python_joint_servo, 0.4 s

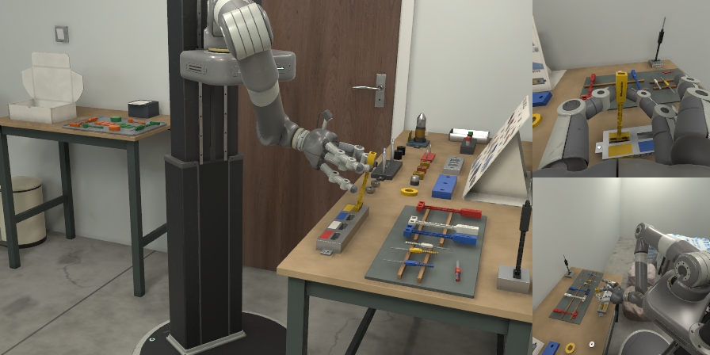R joints 28 89 20 139 -4 -116 86, 459 167 147, 86 45 -23, 44 -89 -10, 10, tips 0 -19 175, 30 95 176, 0 14 178, -30 95 176. Torso joints 974. Base. Camera 1550 -913 556, -79 55 -28, 57 82 2
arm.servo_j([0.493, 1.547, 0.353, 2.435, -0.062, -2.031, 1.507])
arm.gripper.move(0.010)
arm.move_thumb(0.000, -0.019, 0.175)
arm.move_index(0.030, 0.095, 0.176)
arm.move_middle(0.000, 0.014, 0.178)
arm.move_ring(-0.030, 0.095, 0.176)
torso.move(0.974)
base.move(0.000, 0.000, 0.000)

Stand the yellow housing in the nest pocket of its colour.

arm.servo_j([0.523, 1.699, 0.280, 2.349, -0.171, -2.242, 1.495])
arm.gripper.move(0.000)
arm.move_thumb(0.000, 0.005, 0.164)
arm.move_index(0.030, 0.096, 0.176)
arm.move_middle(0.000, -0.022, 0.158)
torso.move(0.971)
